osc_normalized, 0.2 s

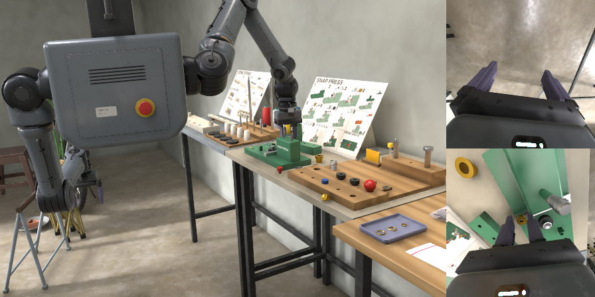R 320 -571 862, 0 0 -100, 1 100 0, 29. L 469 220 673, 0 0 -100, 0 100 0, 94. Base. Camera -1126 -71 1268, 95 -16 -26, -19 -98 -7

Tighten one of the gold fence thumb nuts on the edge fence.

[0.000, 0.001, 0.006, 0.000, -0.001, 0.615, 0.39, 0.000, 0.000, 0.000, 0.000, 0.000, 0.000, -1.00, 0.000, 0.000, 0.000]
